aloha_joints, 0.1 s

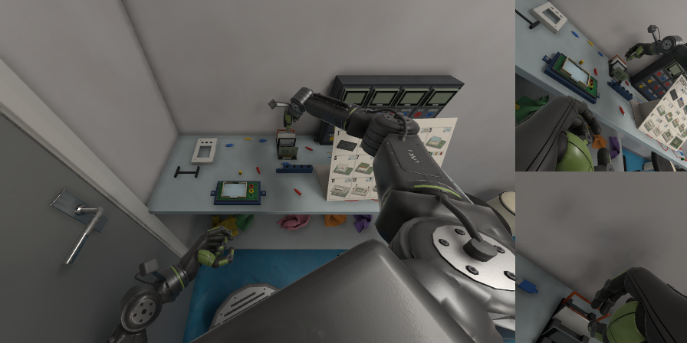R joints 77 49 -84 59 56 -51 47, 659 -453 111, 5 -2 -100, 90 -42 5, 14, tips 15 33 124, 24 61 126, 6 61 126, -10 40 66, -22 39 59. L joints -17 20 -25 132 57 -49 48, 258 -46 116, -27 -94 -19, -94 22 25, 10, tips 17 -29 106, 18 -65 108, 6 -43 74, -10 -40 66, -21 -39 60. Torso joints 432. Base. Head -25 49. Camera 92 -34 597, 59 -27 -76, -42 -91 0
[-0.305, 0.348, -0.435, 2.302, 0.997, -0.853, 0.837, 0.10, 0.017, -0.029, 0.106, 0.018, -0.065, 0.108, 0.006, -0.043, 0.074, -0.010, -0.040, 0.066, -0.021, -0.039, 0.060, 1.344, 0.855, -1.464, 1.025, 0.984, -0.893, 0.813, 0.14, 0.015, 0.033, 0.124, 0.024, 0.061, 0.126, 0.006, 0.061, 0.126, -0.010, 0.040, 0.066, -0.022, 0.039, 0.059, 0.432, 0.000, 0.000, 0.000, -0.436, 0.864]

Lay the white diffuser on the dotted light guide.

[-0.304, 0.348, -0.435, 2.302, 0.997, -0.853, 0.837, 0.10, 0.017, -0.029, 0.107, 0.017, -0.065, 0.108, 0.006, -0.044, 0.074, -0.010, -0.040, 0.066, -0.022, -0.039, 0.060, 1.321, 0.838, -1.463, 0.997, 0.977, -0.868, 0.815, 0.14, 0.015, 0.033, 0.124, 0.024, 0.061, 0.126, 0.006, 0.061, 0.126, -0.010, 0.040, 0.066, -0.021, 0.039, 0.059, 0.432, 0.000, 0.000, 0.000, -0.434, 0.863]
